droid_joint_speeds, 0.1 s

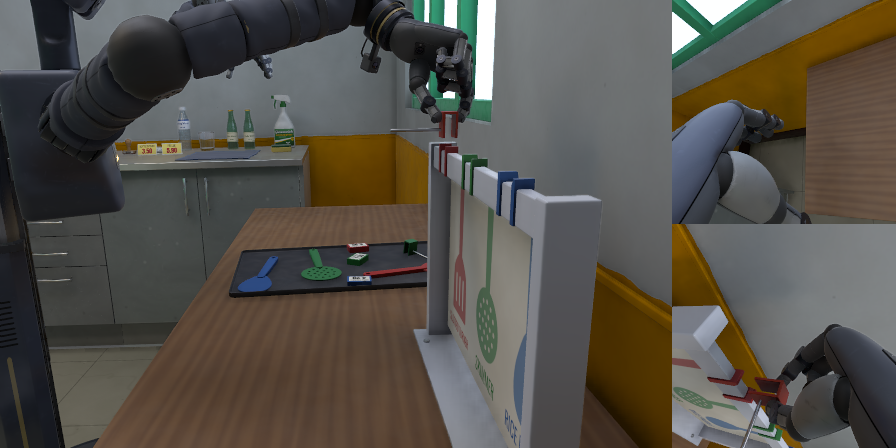R joints 141 73 -126 86 -128 89 -164, 492 -650 349, -27 -58 -76, 90 -43 1, 5, tips 15 33 124, 16 61 125, 7 45 63, -10 43 56, -22 42 51. L joints 120 56 -77 94 87 -97 36, 527 308 438, 0 0 -100, -100 0 0, 96, tips 15 12 123, 21 -106 124, 4 -106 125, -13 -107 122, -28 -104 102. Torso joints 642. Base. Camera 59 -1209 377, 42 87 -24, 90 -44 -3

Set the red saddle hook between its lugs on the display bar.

[-0.03, 0.08, -0.01, 0.13, -0.08, -0.05, 0.10, 1.00, 0.000, 0.000, 0.000, 0.000, 0.000, 0.000, 0.000, 0.000, 0.000, 0.000, 0.000, 0.000, 0.000, 0.000, 0.000, 0.00, 0.00, 0.00, 0.00, 0.00, 0.00, 0.00, 0.00, 0.000, 0.000, 0.000, 0.000, 0.000, 0.000, 0.000, 0.000, 0.000, 0.000, 0.000, 0.000, 0.000, 0.000, 0.000, 0.000, 0.000, 0.000, 0.00]
